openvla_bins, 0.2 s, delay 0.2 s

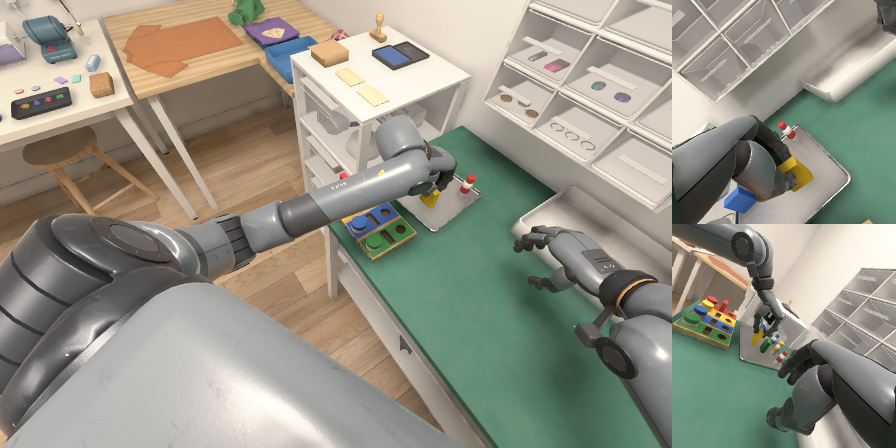R 355 72 524, -5 27 96, -13 -96 26, 44, tips 17 17 124, 26 77 125, 6 77 125, -15 77 121. L 228 -83 679, 11 51 85, -85 49 -19, 11, tips 17 -32 123, 25 -59 124, 6 -60 124, -14 -43 56. Base. Camera 610, 0 -56 -83

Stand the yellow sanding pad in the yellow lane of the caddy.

128 128 128 128 128 128 117 128 128 128 128 128 128 128 128 128 128 128 128 101 125 129 130 128 128 0 128 128 128 128 128 128 128 128 128 128 128 128 128 128 128
